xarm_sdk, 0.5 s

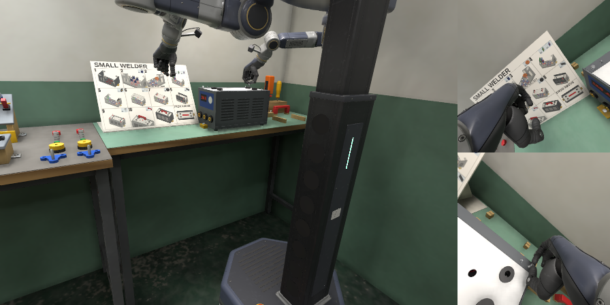R 506 -142 1004, 0 0 -100, 100 8 0, 0, tips 18 35 106, 19 54 108, 7 45 65, -10 42 57, -21 41 52. L 467 305 1037, 0 0 -100, -100 -1 0, 16, tips 17 -25 106, 17 -69 107, 7 -43 74, -10 -41 66, -21 -39 60. Base. Camera -550 689 1104, 78 -53 -34, -55 -83 5
right.set_servo_cartesian([506.1, -142.1, 1003.7, -179.9, 0.0, 94.8])
right.set_gripper_position(0)
right.move_thumb(17.8, 35.0, 106.1)
right.move_index(19.2, 53.8, 107.9)
right.move_middle(6.8, 44.5, 64.9)
right.move_ring(-10.4, 42.3, 57.3)
right.move_little(-21.4, 41.5, 51.9)
left.set_servo_cartesian([467.4, 305.2, 1036.9, -179.9, 0.2, -89.7])
left.set_gripper_position(141)
left.move_thumb(17.1, -25.1, 106.3)
left.move_index(17.1, -68.8, 107.4)
left.move_middle(6.5, -43.2, 73.8)
left.move_ring(-9.9, -40.5, 65.7)
left.move_little(-21.2, -38.7, 59.9)
base.move(0.0, 0.0, 0.0)

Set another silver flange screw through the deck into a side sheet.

right.set_servo_cartesian([506.1, -142.6, 1001.5, -179.9, 0.0, 94.8])
right.set_gripper_position(4)
right.move_thumb(18.4, 38.9, 104.2)
right.move_index(19.8, 50.3, 106.0)
right.move_middle(6.8, 44.6, 64.8)
right.move_ring(-10.6, 42.6, 57.2)
right.move_little(-21.0, 41.4, 51.8)
left.set_servo_cartesian([467.5, 305.3, 1036.9, -179.9, 0.2, -89.7])
left.set_gripper_position(142)
left.move_thumb(17.0, -25.1, 106.3)
left.move_index(16.9, -68.9, 107.3)
left.move_middle(6.5, -43.5, 73.6)
left.move_ring(-10.0, -40.7, 65.1)
left.move_little(-20.9, -38.6, 59.8)
